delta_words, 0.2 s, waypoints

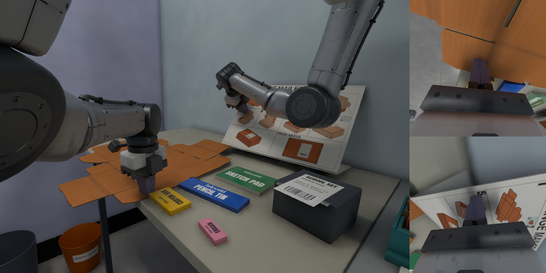R 159 89 873, 41 74 53, 59 -66 46, 0. L -140 245 470, 1 100 3, 63 -3 78, 0. Base. Camera 260, 0 23 97, 100 -1 0

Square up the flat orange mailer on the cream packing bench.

R right 13 down 7 away 8 tipaway 1 ccw 1 open 5 L right 10 down 18 near 19 tipnear 2 open 5
